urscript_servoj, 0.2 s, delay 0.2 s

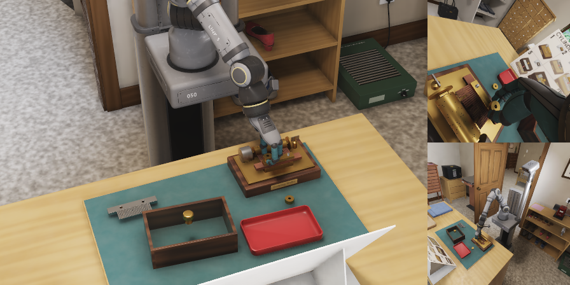R joints 35 31 44 110 -45 23 27, 519 40 93, -14 -4 -99, 97 17 -14, 16, tips 12 25 104, 20 54 105, 5 54 105. Torso joints 557. Base. Camera 1693 -472 1221, -73 23 -65, 33 94 -3
servoj([0.6138, 0.5401, 0.7669, 1.9163, -0.7812, 0.4050, 0.4666])
rq_move(203)
set_thumb([0.012, 0.025, 0.104])
set_index([0.020, 0.054, 0.105])
set_middle([0.005, 0.054, 0.105])
set_torso([0.557])
set_base([0.000, 0.000, 0.0000])

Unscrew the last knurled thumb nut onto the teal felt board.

servoj([0.9416, 1.0123, 1.2279, 1.6990, -0.7251, 0.7702, -0.6039])
rq_move(253)
set_thumb([0.013, 0.036, 0.101])
set_index([0.020, 0.050, 0.104])
set_middle([0.005, 0.048, 0.103])
set_base([0.000, 0.000, -0.0001])
